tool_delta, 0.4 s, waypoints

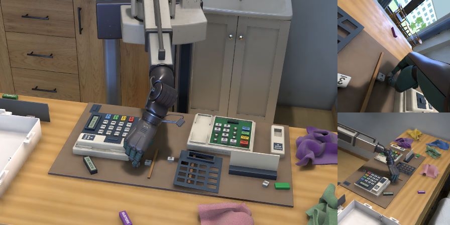R -72 1000 1254, -23 97 10, -43 -1 -90, 0, tips 14 38 122, 16 64 122, 7 33 80, -8 29 72, -17 31 62. Base. Camera 1025, 2 54 84, 100 -3 0

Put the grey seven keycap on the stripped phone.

R498499485500500500501t502513495i501489497m500499494r500499494l501500496 B500500500
